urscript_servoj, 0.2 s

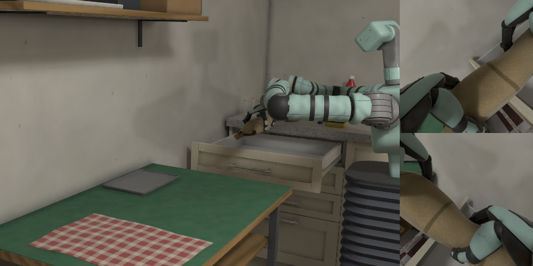R joints 78 51 -52 107 83 -97 102, 573 -96 984, 1 18 -98, 100 0 1, 35, tips 12 15 104, 18 60 105, 4 64 104. L joints 89 45 -64 102 83 -93 109, 573 28 983, 0 -18 -98, -100 0 0, 56, tips 12 -3 105, 18 -71 105, 4 -72 105. Torso joints 206. Base. Camera -139 1940 1369, 44 -87 -20, -89 -46 3
servoj([1.3698, 0.8887, -0.9108, 1.8738, 1.4445, -1.6975, 1.7825]) # right
rq_move(145) # right
set_thumb([0.012, 0.015, 0.104]) # right
set_index([0.018, 0.060, 0.105]) # right
set_middle([0.004, 0.064, 0.104]) # right
servoj([1.5551, 0.7857, -1.1157, 1.7866, 1.4490, -1.6299, 1.9003]) # left
rq_move(78) # left
set_thumb([0.012, -0.003, 0.105]) # left
set_index([0.018, -0.071, 0.105]) # left
set_middle([0.004, -0.072, 0.105]) # left
set_torso([0.206])
set_base([0.000, 0.000, 0.0000])

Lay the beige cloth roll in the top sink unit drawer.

servoj([1.2653, 1.0441, -0.8621, 1.9940, 1.4600, -1.6374, 1.7269]) # right
rq_move(192) # right
set_thumb([0.014, 0.031, 0.101]) # right
set_index([0.017, 0.047, 0.102]) # right
servoj([1.5956, 0.6611, -1.1650, 1.7740, 1.4319, -1.6919, 2.0382]) # left
rq_move(124) # left
set_thumb([0.014, -0.022, 0.104]) # left
set_index([0.017, -0.057, 0.104]) # left
set_base([0.000, 0.000, -0.0001])
